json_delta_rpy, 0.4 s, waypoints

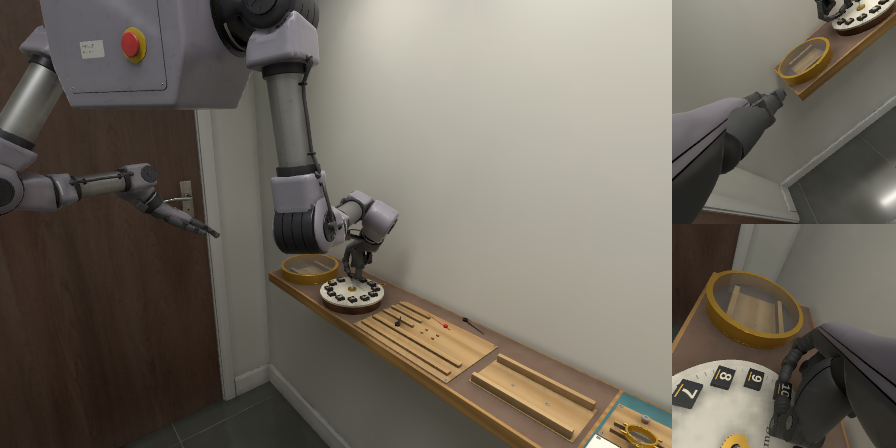R 388 -228 34, -9 9 -99, 80 60 -2, 7, tips 15 30 108, 22 59 110, 5 45 62, -12 43 56, -28 40 51. L 241 239 108, 0 0 -100, -82 57 -1, 29, tips 56 -104 75, 30 -143 96, 5 -153 102, -20 -145 97, -44 -123 85. Base. Camera -526 -542 466, 89 35 -28, 37 -93 0

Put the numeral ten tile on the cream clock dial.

{"right": {"position": {"x": -1.1, "y": -0.4, "z": -3.9}, "rotation": {"roll": -2.6, "pitch": 0.8, "yaw": 0.0}, "grip": 0.00, "thumb": {"thumb_x": 1.3, "thumb_y": 7.4, "thumb_z": -3.5}, "index": {"index_x": -1.0, "index_y": -7.0, "index_z": -3.7}, "middle": {"middle_x": 0.0, "middle_y": -0.9, "middle_z": 0.8}, "ring": {"ring_x": 0.1, "ring_y": 0.0, "ring_z": -0.1}, "little": {"little_x": 0.2, "little_y": 0.1, "little_z": -0.1}}, "left": {"position": {"x": 0.4, "y": 0.7, "z": -0.4}, "rotation": {"roll": 0.1, "pitch": 0.2, "yaw": 0.8}, "grip": 0.30, "thumb": {"thumb_x": -0.1, "thumb_y": -0.1, "thumb_z": 0.0}, "index": {"index_x": -0.2, "index_y": 0.1, "index_z": 0.1}, "middle": {"middle_x": 0.0, "middle_y": 0.5, "middle_z": 0.5}, "ring": {"ring_x": 0.0, "ring_y": 0.1, "ring_z": 0.1}, "little": {"little_x": 0.2, "little_y": -0.3, "little_z": 0.2}}, "base": {"forward": 0.0, "left": 0.2, "turn_left": 0.0}}
